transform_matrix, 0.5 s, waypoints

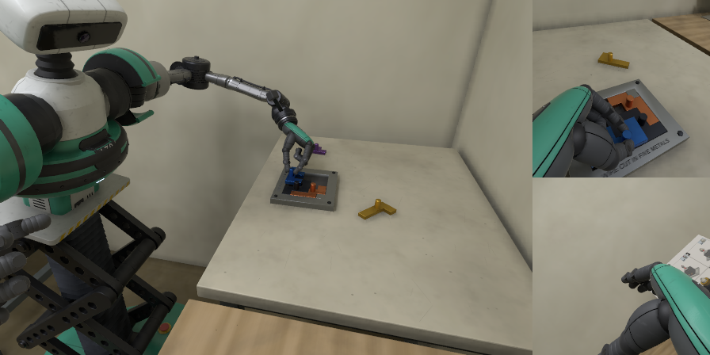R 383 -406 295, 73 67 16, 57 -72 40, 96, tips 15 -12 123, 21 106 124, 4 106 125, -13 107 122, -28 104 102. L 512 250 49, -13 -63 -77, -98 17 2, 3, tips 15 -33 124, 16 -56 125, 7 -45 63, -11 -43 56, -21 -40 53. Base. Camera 640 -580 475, -21 85 -48, 97 24 0
right matrix: -0.381 0.571 0.727 0.383 0.203 -0.716 0.668 -0.406 0.902 0.402 0.156 0.295; gripper: 0.096; thumb: 0.015 -0.012 0.123; index: 0.021 0.106 0.124; middle: 0.004 0.106 0.125; ring: -0.013 0.107 0.122; little: -0.028 0.104 0.102
left matrix: -0.121 -0.984 -0.127 0.512 -0.759 0.174 -0.627 0.250 0.640 0.020 -0.768 0.049; gripper: 0.003; thumb: 0.015 -0.033 0.124; index: 0.016 -0.056 0.125; middle: 0.007 -0.045 0.063; ring: -0.011 -0.043 0.056; little: -0.021 -0.040 0.053
base: 0.000 0.000 0.000

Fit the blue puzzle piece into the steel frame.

right matrix: -0.381 0.571 0.727 0.383 0.203 -0.716 0.668 -0.406 0.902 0.402 0.157 0.295
left matrix: -0.119 -0.987 -0.107 0.511 -0.763 0.160 -0.626 0.251 0.635 0.007 -0.772 0.047; gripper: 0.000; thumb: 0.017 -0.047 0.119; index: 0.018 -0.042 0.119; middle: 0.007 -0.045 0.062; ring: -0.011 -0.044 0.055
